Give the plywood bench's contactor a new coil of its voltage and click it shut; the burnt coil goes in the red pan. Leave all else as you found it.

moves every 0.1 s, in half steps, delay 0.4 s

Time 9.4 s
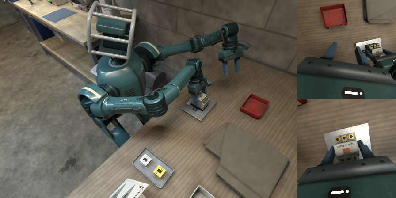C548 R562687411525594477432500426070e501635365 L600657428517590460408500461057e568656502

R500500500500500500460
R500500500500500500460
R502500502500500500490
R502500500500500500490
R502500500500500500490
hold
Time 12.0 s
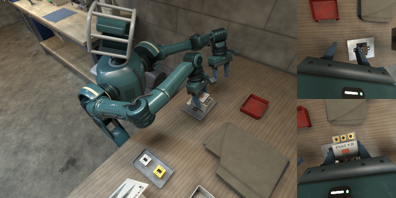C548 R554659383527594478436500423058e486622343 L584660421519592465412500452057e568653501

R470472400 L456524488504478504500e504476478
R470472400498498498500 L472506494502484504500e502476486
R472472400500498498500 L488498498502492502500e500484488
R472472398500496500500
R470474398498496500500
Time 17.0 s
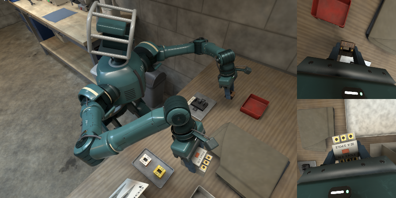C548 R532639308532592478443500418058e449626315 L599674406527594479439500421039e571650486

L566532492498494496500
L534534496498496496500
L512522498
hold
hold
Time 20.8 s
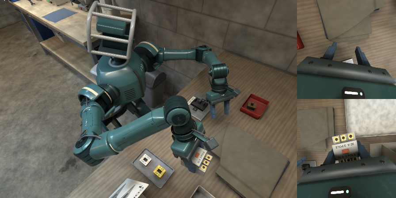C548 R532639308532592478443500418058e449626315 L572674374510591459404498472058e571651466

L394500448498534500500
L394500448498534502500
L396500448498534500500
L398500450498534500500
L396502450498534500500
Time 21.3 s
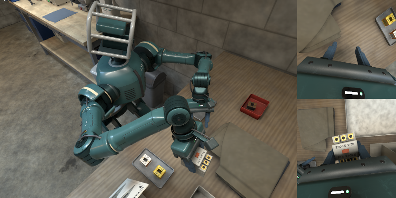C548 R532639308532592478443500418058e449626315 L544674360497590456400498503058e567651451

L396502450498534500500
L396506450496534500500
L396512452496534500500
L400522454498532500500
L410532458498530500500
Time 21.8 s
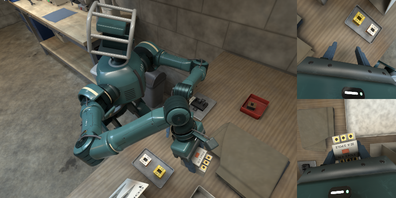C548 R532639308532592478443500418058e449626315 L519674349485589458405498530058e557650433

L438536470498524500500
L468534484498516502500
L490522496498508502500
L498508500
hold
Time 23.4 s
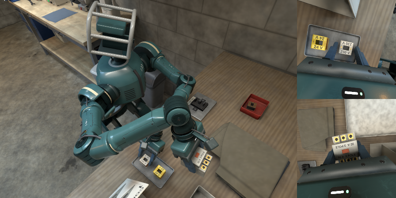C548 R532639308532592478443500418058e449626315 L485693333468588465425499566052e539658415

L498500500500500500460
L498500500500500500460
L500500500500500500460
L500500500500500500460
L500500500500500500490
L500500500500500500490
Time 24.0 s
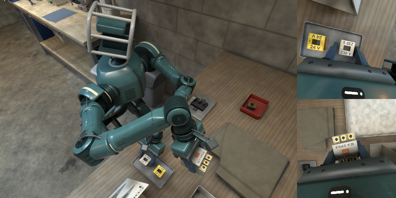C548 R532639308532592478443500418058e449626315 L485696333468588465425499566052e540661416

L500500500500500500490
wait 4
L500484500
L502466500500496500500
L508442506500486500500
L516426514500474500500
L532422530500466498500
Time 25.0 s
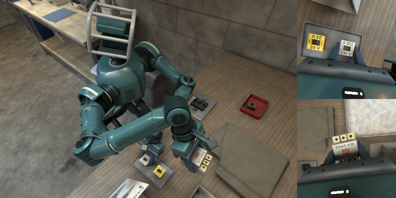C548 R532639308532592478443500418058e449626315 L485696333468588465425499566039e540661416

L546432546500464498500
L560452558500462500500
L568470566500462502500
L572486572502462500500
L572492574502462500500e554502570
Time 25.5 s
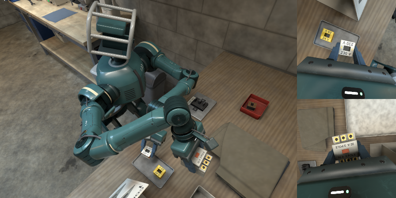C548 R532639308532592478443500418058e449626315 L489680337476588459414500550039e543652418

L572498574502462500500
L572500576500464500500
L574500576500464500500
L574502576502462500500
L572502576502462500500
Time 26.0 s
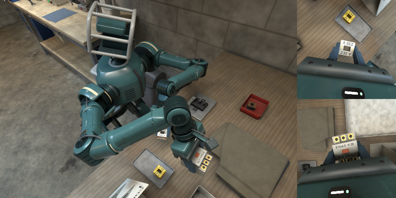C548 R532639308532592478443500418058e449626315 L507674355491588454402499518039e557647433

L572500576502462500500
L574500576502462500500
L572502576502462500500
L572502578502462500500
L572500578502462500500
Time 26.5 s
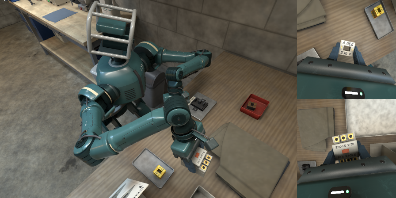C548 R532639308532592478443500418058e449626315 L526674374507588453401499484039e567648453

L572504578500462500500
L570508576500464500500
L568518574502464500500
L562526566502466498500
L542530546502472498500
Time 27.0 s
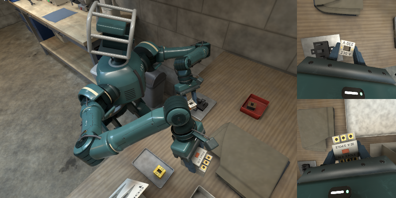C548 R532639308532592478443500418058e449626315 L546674394522589459412499452039e571649475

L522528524500482500500
L508518508500492500500
hold
hold
hold
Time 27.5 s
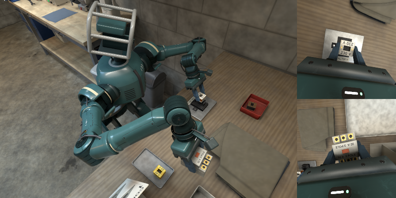C548 R532639308532592478443500418058e449626315 L560680410533589467430500429039e570652494

hold
L500510502
L498520502
L498526502
L500528502
L500532500
L500530500e498508506
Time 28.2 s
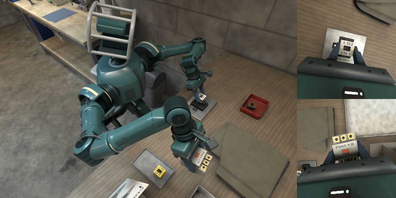C548 R532639308532592478443500418058e449626315 L561682410533589468431500428039e570654495

L500518500e498500502
hold
hold
hold
R504504516 L500506502502500500515
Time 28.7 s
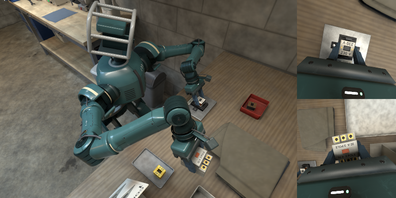C548 R532639308532592478443500418058e449626315 L561690411533589468431500427039e569657496

R510508536500502500500 L500504502
R520518566 L500490500
R526526590502504502500 L502468500
R530530604 L508440498
R530530606502504500500 L522422500
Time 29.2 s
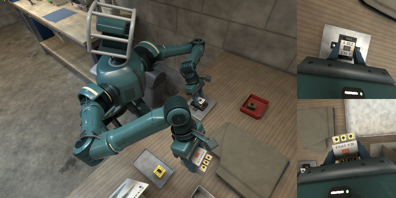C548 R532640309532592478443500418058e449626315 L561690411534588467431499427042e569657497

R530532606500504500500 L550426498
R530532606500504502500 L578444500
R530532606502504502500 L596464500
R530532604 L604476498
R528532604502502500500 L604482498
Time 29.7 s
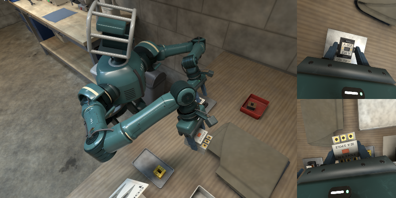C548 R539646331530593478441500419058e458626318 L563680410534589468431500427054e570652495

R530530606502504500500 L604484498
R530530606 L602484498
R530530606500504500500 L596486498
R530532604500504500500 L574488498
R530532606502504500500 L548492498
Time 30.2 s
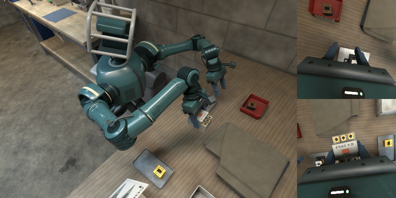C548 R546654356528593478438500421058e473625328 L584670410533589468431500427054e569650496

R530534604502504500500 L524496500
R528538602
R526546598502502502500
R524550588502504502500
R518548560
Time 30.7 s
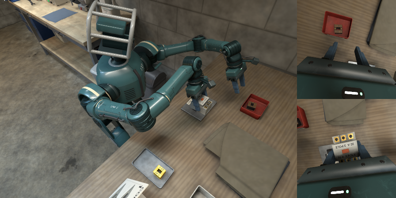C548 R555664386527594477435500424058e489626345 L608666409533589468431500427054e570649492

R510538532
R502522510
hold
L500500500
hold
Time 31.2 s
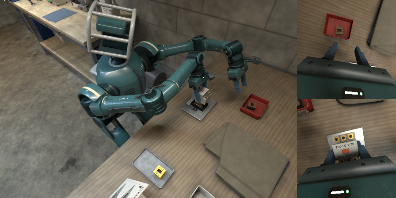C548 R562676410524594477432499426058e500630365 L609666409534589468431500427054e570649492

hold
R500514500
R500528500
R498538500
R500534500
R500530500
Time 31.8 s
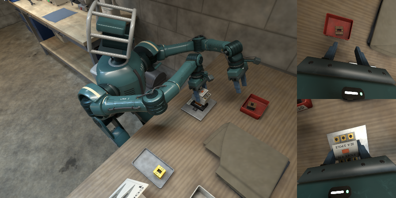C548 R562679411524594477433500426058e500632365 L609666409534588468431500427054e570649492

R500526498
R502524498
R504530498
R504530498
R504530498
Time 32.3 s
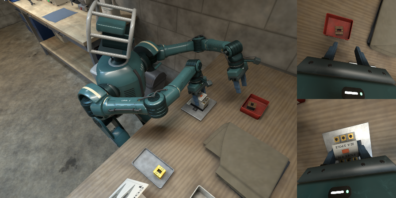C548 R562687411525594477432500426058e501636365 L609666409534588468431500427054e570649492

hold
L504502498500500502500
hold
hold
R502520498
R502512500
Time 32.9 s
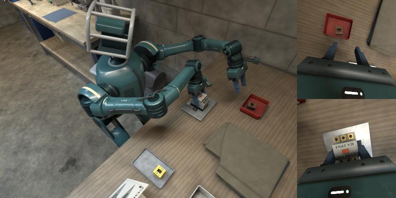C548 R562687411525594477432500426058e501636364 L609666409534588468431500427054e570649492

R500502500
R498494502
R498492502
hold
hold
R498492502500500502518
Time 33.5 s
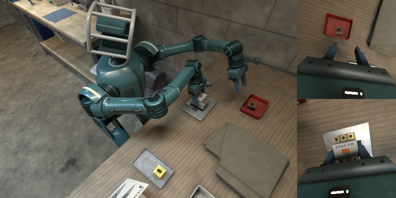C548 R562687411525594477432500426058e501636364 L609666409533589468431500427054e570649491

hold
hold
hold
hold
R500502498500500500500
R500494498500500500512
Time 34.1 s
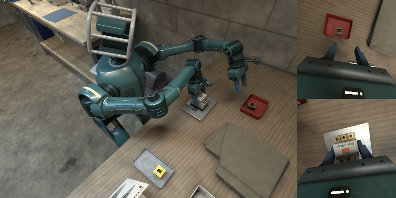C548 R562686411525594477433500426068e501635364 L609666409533589468431500427054e570649491

R500480500
R500456500500500500528
R496432500
R482418498
R458418496
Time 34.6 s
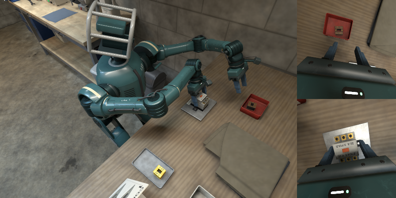C548 R561686411525594477433500426082e501635364 L609666409533589468431500427054e570649491

R442422494e468440478
R436428492e458428478 Le500494502
R444440494e456430484
R458458496e466448490
R476478498
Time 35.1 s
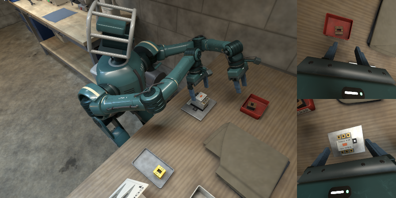C548 R557669410525594477433500426110e498627364 L609666409533589468431500427054e570649491

R490492498 L500502500
hold
hold
hold
hold
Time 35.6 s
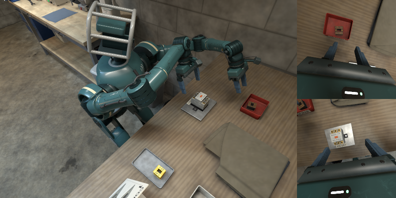C548 R545655409525594477433500426110e489612360 L609666409533589468431500427054e570648492

hold
hold
hold
hold
hold
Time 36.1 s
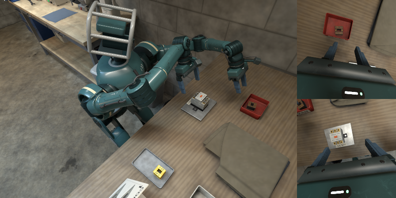C548 R545655409525594477433500426110e489612360 L609666409533589468431500427054e570648492

hold
hold
hold
hold
hold
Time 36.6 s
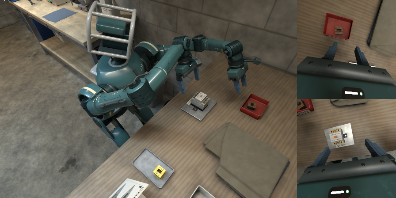C548 R545655409525594477433500426110e489612360 L609666409533589468431500427054e570648492

done
